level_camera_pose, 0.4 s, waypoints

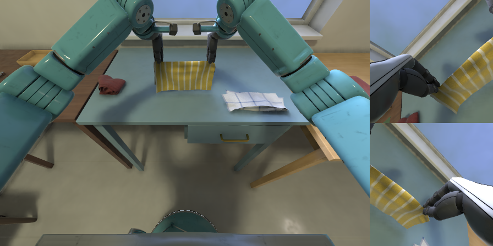R 99 262 491, 0 100 7, 0 -7 100, 0, tips 17 41 125, 22 51 126, 4 43 123. L -97 262 490, 0 100 7, 0 7 -100, 0, tips 12 -42 124, 22 -48 125, 2 -48 125. Base. Head 0 54. Camera 1209, 0 81 58, 100 0 0
R525565373500600507500493600000t500500500i500500500m500500500 L476566372500600507500507400000t500500500i500500500m500500500 B500500500 E500500

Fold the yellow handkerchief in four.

R525566373500600507500493600000t502531484i496477489m501494495 Lt507468484i496519490m503509494 B500499500 E501500
